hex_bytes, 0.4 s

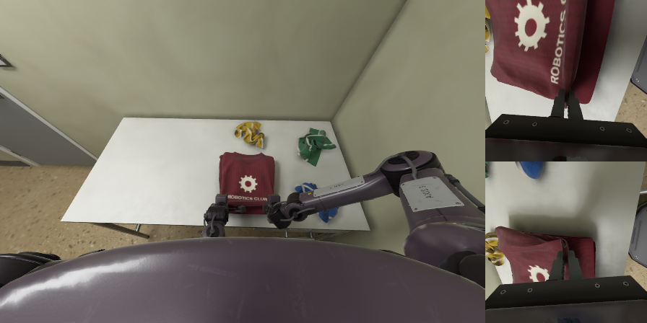R 129 758 246, 0 87 50, -1 50 -87, 7. L -86 757 247, 1 87 50, -1 50 -87, 6. Base. Head 0 57. Camera 1636, 0 84 54, 100 0 0

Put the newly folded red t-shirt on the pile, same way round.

7F885E80F800800800F667FB85B813800800800F67800800800800800
